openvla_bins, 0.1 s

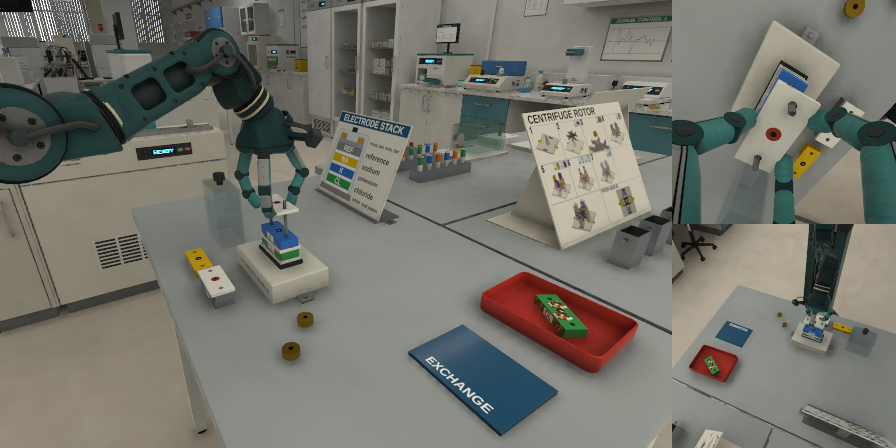R -112 -36 668, 1 91 41, -84 23 -48, 49, tips 0 -36 152, 27 16 151, -27 16 151. Base. Camera 385, 0 -91 -41

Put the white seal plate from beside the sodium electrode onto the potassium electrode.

128 133 130 129 128 128 59 128 128 128 128 128 128 128 128 128 128 128 128
